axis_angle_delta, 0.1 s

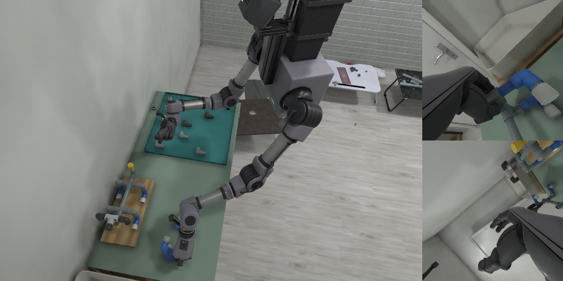R 565 -6 404, -1 44 90, 51 77 -37, 73, tips 15 3 125, 24 91 125, 5 90 125, -11 40 66, -27 38 59. L 578 493 131, -4 6 -100, -50 -87 -3, 18, tips 14 -30 124, 22 -63 126, 5 -64 125, -12 -42 56, -28 -39 51. Base. Camera 558 799 1428, -16 -55 -82, -97 23 3

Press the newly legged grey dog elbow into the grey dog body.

right position: 0.0 0.0 0.0; gripper: 7.2; thumb: 0.0 0.0 0.0; index: 0.0 0.0 0.0; middle: 0.0 0.0 0.0; ring: 0.0 0.0 0.0; little: 0.0 0.0 0.0
left position: -0.1 0.0 -0.1; rotation: -0.81 -0.59 0.00 3.2; gripper: 0.3; thumb: 0.8 -4.7 -2.8; index: -0.2 2.8 -1.3; middle: 0.0 2.6 -1.4; ring: 0.0 -0.2 -0.1; little: 0.0 0.0 0.0
base: 0.0 0.0 0.0
